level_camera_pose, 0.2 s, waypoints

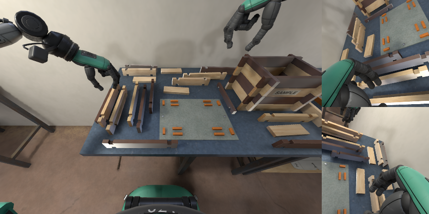R 234 124 352, 2 100 -1, -84 2 54, 34, tips 15 21 124, 24 69 126, 6 71 125, -10 40 66, -21 39 60. L -208 272 340, 0 100 -1, -93 0 -37, 34, tips 15 -21 124, 24 -69 126, 6 -71 125, -10 -41 66, -21 -39 60. Base. Head 0 41. Camera 422, 0 76 65, 100 0 0
R558531338502600499416502554034t500500500i500500500m500500500r500500500l500500500 L448568335500600499407500463034t500500500i500500500m500500500r500500500l500500500 B500500500 E500500

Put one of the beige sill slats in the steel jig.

R558531338502600499416502555031t500503500m500497500 L449579335500600500400500492031t500497500m500503500 E499500
